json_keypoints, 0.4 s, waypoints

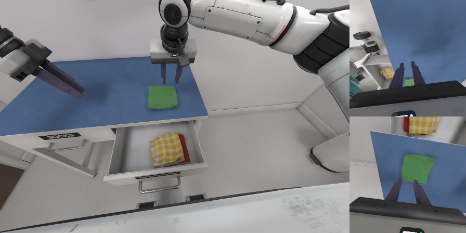R 560 -42 862, 37 4 -93, 0 100 4, 41. L 527 298 860, 3 -42 -91, 100 8 0, 25. Base. Head -7 52. Camera 145 -9 1147, 62 -7 -78, -12 -99 0
{"right": {"points": [514.8, -46.9, 972.8, 559.6, -72.6, 860.4, 559.7, -12.0, 862.9]}, "left": {"points": [523.4, 348.2, 968.5, 549.7, 299.3, 859.7, 504.5, 295.7, 859.8]}, "base": [0.0, 0.0, 0.000], "head": [-0.121, 0.902]}

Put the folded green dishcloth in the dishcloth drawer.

{"right": {"points": [517.4, -63.7, 906.3, 561.7, -90.3, 793.9, 562.9, -29.7, 796.3]}, "left": {"points": [523.4, 348.1, 968.6, 549.7, 299.3, 859.8, 504.5, 295.7, 859.9]}, "base": [0.1, 0.0, 0.000]}
